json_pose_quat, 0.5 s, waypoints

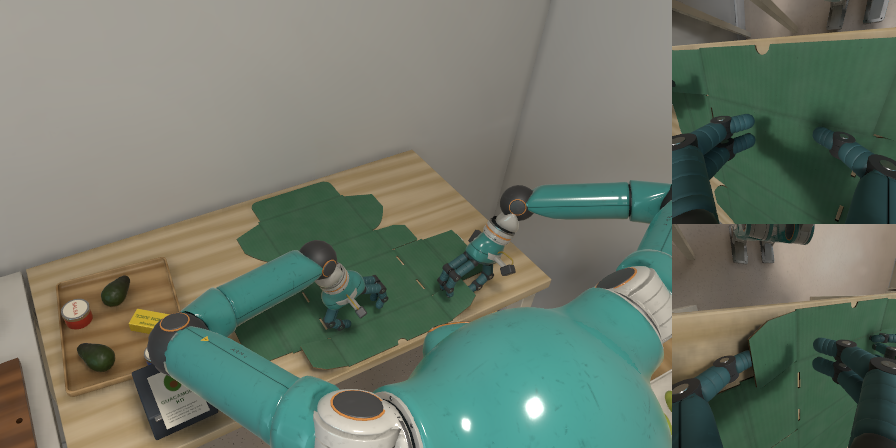R 389 -235 35, -1 48 -88, 0 88 48, 60, tips 0 -39 138, 12 38 139, -12 38 139. L 435 -20 30, 0 -46 -89, 0 89 -46, 60, tips 0 39 137, 12 -38 138, -12 -38 138. Base. Camera -254 446 1028, 64 -37 -67, -48 -88 3
{"right": {"position": [0.389, -0.235, 0.035], "rotation": [0.003, 0.001, -0.969, -0.247], "gripper": 0.060, "thumb": [0.000, -0.039, 0.138], "index": [0.012, 0.038, 0.139], "middle": [-0.012, 0.038, 0.139]}, "left": {"position": [0.435, -0.020, 0.030], "rotation": [0.000, 0.000, 0.972, -0.237], "gripper": 0.060, "thumb": [0.000, 0.039, 0.137], "index": [0.012, -0.038, 0.138], "middle": [-0.012, -0.038, 0.138]}, "base": [0.000, 0.000, 0.000]}

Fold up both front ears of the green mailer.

{"right": {"position": [0.389, -0.193, 0.080], "rotation": [0.003, 0.000, -0.950, -0.311], "thumb": [0.000, -0.038, 0.138]}, "left": {"position": [0.435, -0.022, 0.020], "rotation": [0.003, -0.001, 0.971, -0.239], "gripper": 0.061, "thumb": [0.000, 0.041, 0.138]}}
